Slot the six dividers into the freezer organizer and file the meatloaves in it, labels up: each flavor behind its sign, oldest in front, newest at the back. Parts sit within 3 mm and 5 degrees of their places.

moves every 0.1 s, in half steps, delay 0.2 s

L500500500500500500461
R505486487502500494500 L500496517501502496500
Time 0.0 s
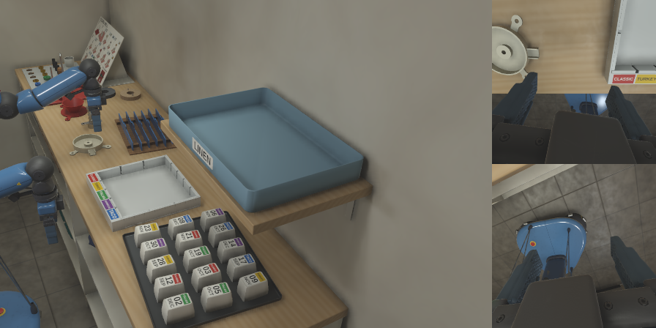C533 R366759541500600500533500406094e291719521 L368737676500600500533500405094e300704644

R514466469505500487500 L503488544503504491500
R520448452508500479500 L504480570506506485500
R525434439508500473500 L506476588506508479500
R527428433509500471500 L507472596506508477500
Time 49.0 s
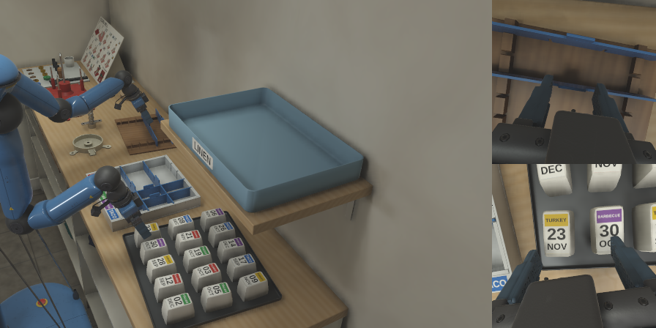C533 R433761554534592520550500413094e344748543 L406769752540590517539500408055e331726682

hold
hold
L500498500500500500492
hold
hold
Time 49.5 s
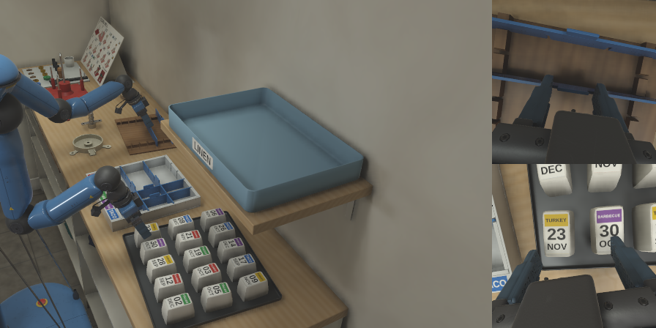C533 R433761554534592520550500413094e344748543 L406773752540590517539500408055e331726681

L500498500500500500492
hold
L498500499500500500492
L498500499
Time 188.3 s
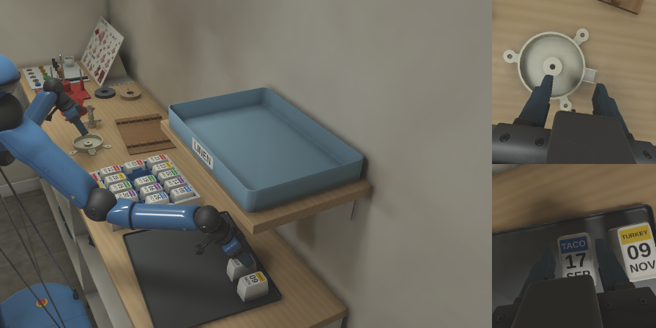C533 R517770531551583523540500409056e408723532 L345761705534592519550500414055e291748635

R500500500500500500497
hold
R500498500500500500497
hold
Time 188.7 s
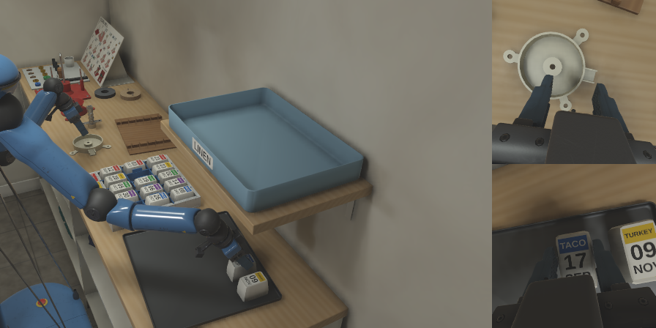C533 R517772531551583523541500409050e408723532 L345761705534592519550500414055e291748635

R500498500500500500497
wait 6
R498496499
hold
hold
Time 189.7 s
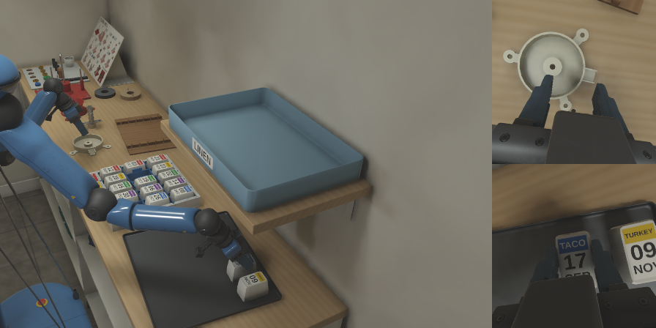C533 R517771531551583523541500409046e408723532 L345761705534592519550500414055e291748635

hold
R500468500
R499436502
R491412506
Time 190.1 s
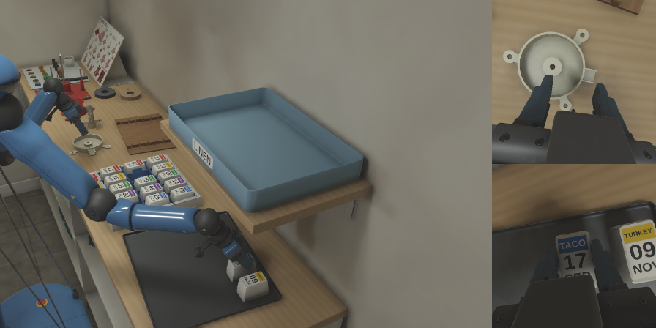C533 R517771531551583523541500409046e408723532 L345761705534592519550500414055e291748635

R477412514
R450440532
R422476551500498500500
R410496560500496500500
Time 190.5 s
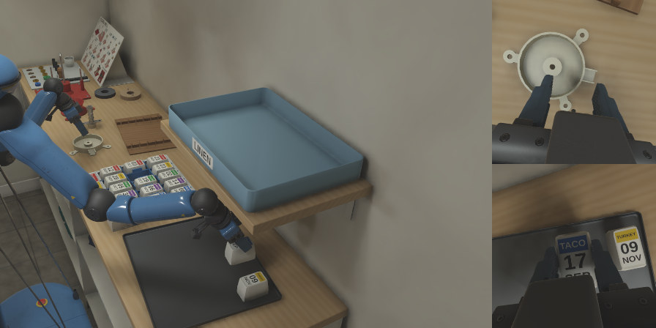C533 R514753533552583523541500409046e408723532 L345761705534592519550500414055e291748635

R409502561
R409504561500496500500
R408504559
R408504559500496500500
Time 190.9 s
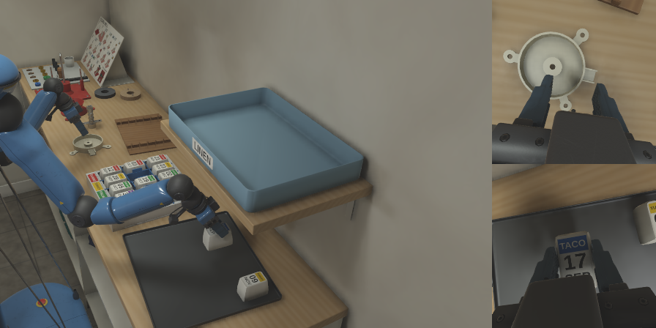C533 R497752544551583523542500409046e394735538 L345761705534592519550500414055e291748635

R409502561
R409502561502496501500
R407504560
R407504560500496500500
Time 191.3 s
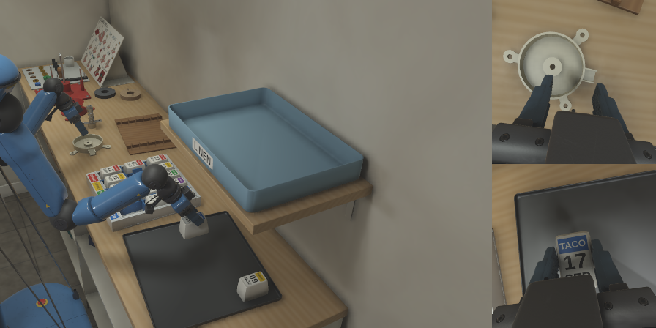C533 R475752559551583525544499410046e377743543 L345761705534592519550500414055e291748635

R410502560
R408502559500496500500
R408504559
R410504560502496501500
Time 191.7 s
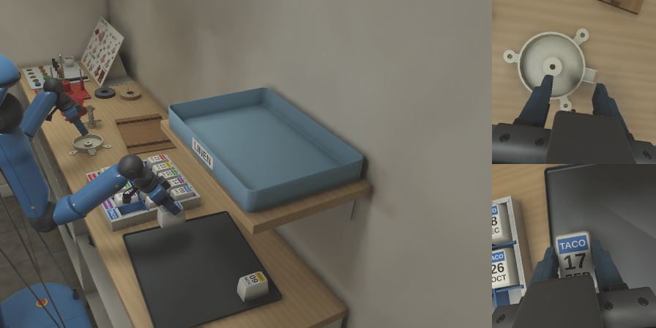C533 R455753572550582526546499411046e361747545 L345761705534592519550500414055e291748635

R409502561
R410502560
R411502558500496500500
R422502551
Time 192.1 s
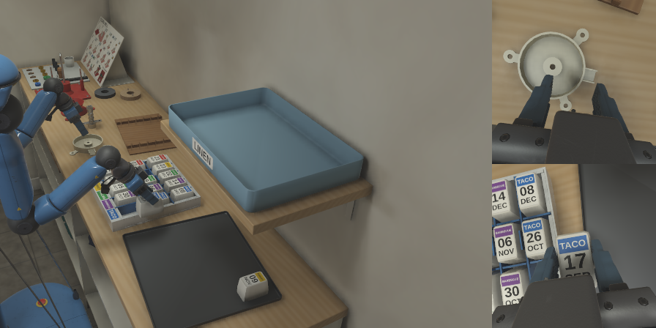C533 R434754585550582527548500412046e345748543 L345761705534592519550500414055e291748635

R438502540
R466500521502498501500
hold
R500500500
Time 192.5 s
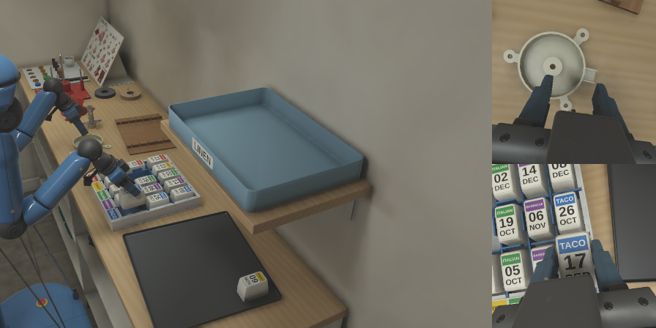C533 R420754595550582527549499413046e338748536 L345761705534592519550500414055e291748635

hold
hold
hold
R499520502500498500500
R499544502
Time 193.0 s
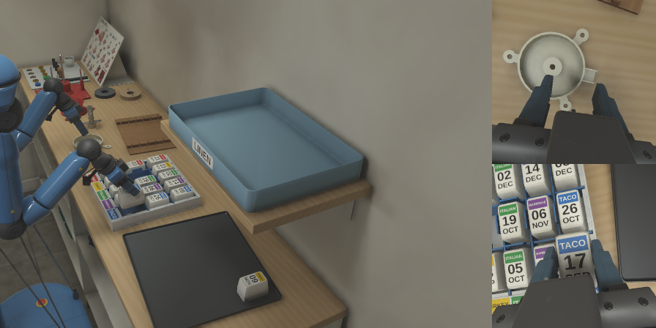C533 R419754596549582528550500413046e337748536 L345761705534592519550500414055e291748635

R500558500
R499562497
R498550499
R498534499
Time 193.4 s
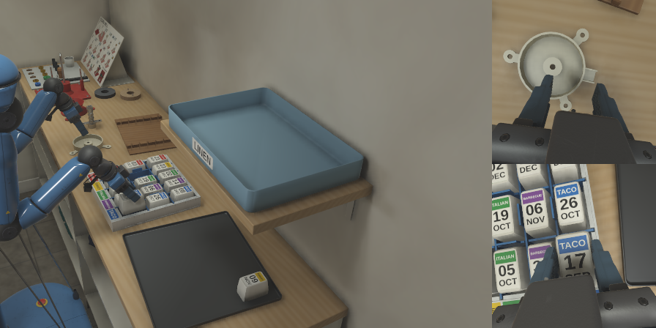C533 R419763596549582529550500414046e334747533 L345761705534592519550500414055e291748635

R500516500
hold
hold
R498500499500500500506
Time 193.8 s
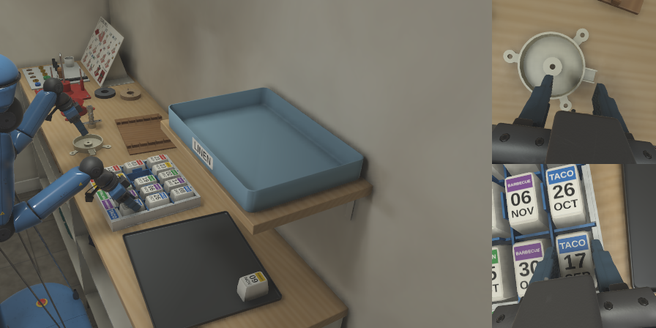C533 R419771596549582529550500414047e331746531 L345761705534592519550500414055e291748635

hold
hold
hold
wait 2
R502484501
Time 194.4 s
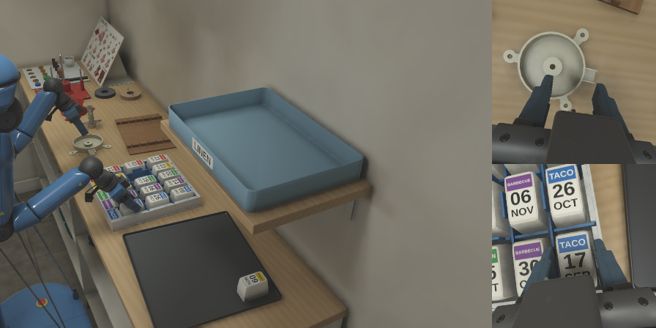C533 R419771596549582529550500414053e331746530 L345761705534592519550500414055e291748635

R502454501
R517446487500500500505
R549460462
R572480443501502498500
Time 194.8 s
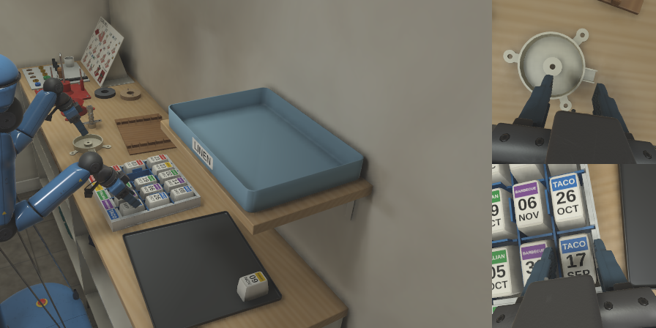C533 R419765595549582529550500414053e332747532 L345761705534592519550500414055e291748635

R581494437
R583500433499502497500
R583502433
R582502435502502497500
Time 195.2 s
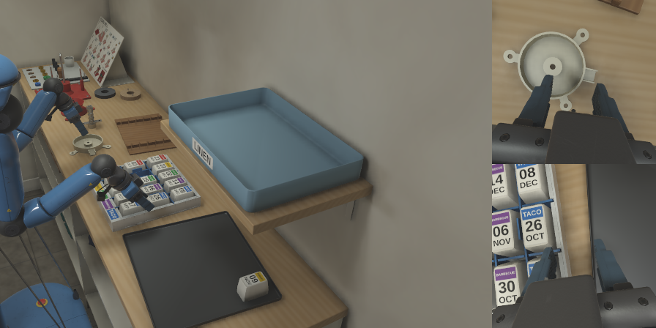C533 R435761583550582529550501413053e337748539 L345761705534592519550500414055e291748635

R584500436
R584500436499502497500
R582502435499502497500
R582502435502502497500
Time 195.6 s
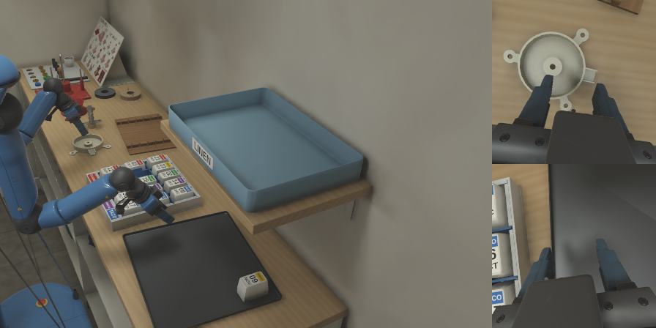C533 R454761569552580530549501413058e349748543 L345761705534592519550500414055e291748635

R582500435
R582500435499502497500
R582500435499502497500
R582502435500502496500
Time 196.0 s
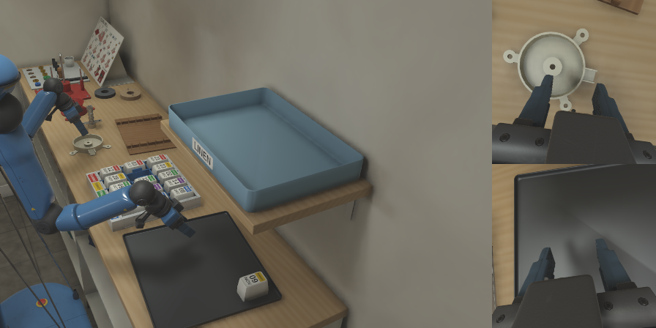C533 R472762554553579530549501413058e365746542 L345761705534592519550500414055e291748635

R582502435
R582500435501502498500
R584500436501502498500
R582500435500502496500
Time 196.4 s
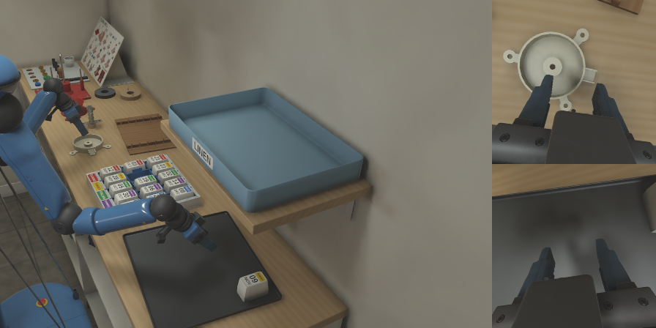C533 R491762539555578530548500412058e381741537 L345761705534592519550500414055e291748635

R582500435
R581502437501502498500
R583500438501502498500
R576500441499502497500
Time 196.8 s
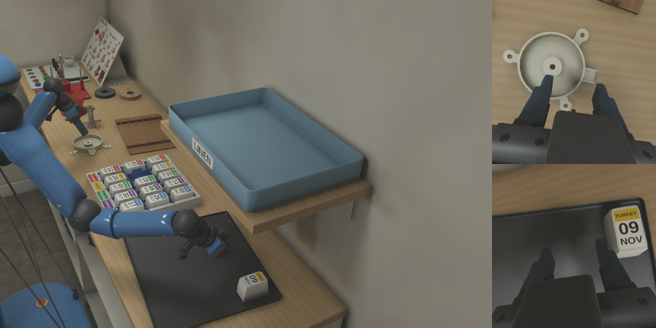C533 R509763525557577530547500412058e397731529 L345761705534592519550500414055e291748635

R565500451499502497500
R543502468
R517500487
R503500499
